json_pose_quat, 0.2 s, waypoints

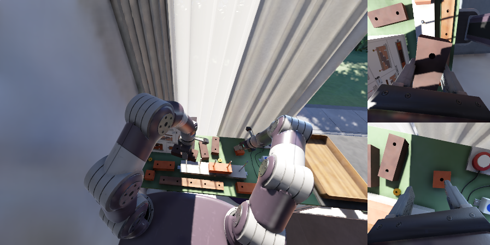R 524 -328 126, 33 16 -93, 41 -91 -1, 68. L 373 32 246, -1 2 -100, -98 21 1, 55. Base. Camera 22 8 888, 66 8 -74, 12 -99 0
{"right": {"position": [0.524, -0.328, 0.126], "rotation": [0.045, -0.960, -0.207, -0.183], "gripper": 0.068}, "left": {"position": [0.373, 0.032, 0.246], "rotation": [0.002, -0.628, 0.779, 0.008], "gripper": 0.055}, "base": [0.000, 0.000, 0.000]}

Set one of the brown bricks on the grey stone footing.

{"right": {"position": [0.545, -0.355, 0.089], "rotation": [0.024, -0.975, -0.115, -0.188]}, "left": {"position": [0.384, -0.014, 0.244], "rotation": [0.001, -0.698, 0.716, 0.004], "gripper": 0.045}}
